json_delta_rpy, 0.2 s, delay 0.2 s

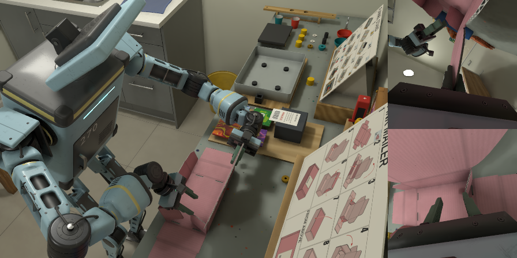R 484 -66 81, 53 24 -81, 15 -97 -18, 48. L 575 108 155, 0 -100 2, 96 0 -27, 2. Base. Camera 836 -634 1085, -35 63 -70, 91 42 -7

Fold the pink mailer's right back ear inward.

{"right": {"position": {"x": -8.3, "y": -25.3, "z": -12.1}, "rotation": {"roll": -3.2, "pitch": -2.4, "yaw": -2.5}}, "left": {"position": {"x": -0.5, "y": 0.0, "z": 0.0}, "grip": 0.00}}
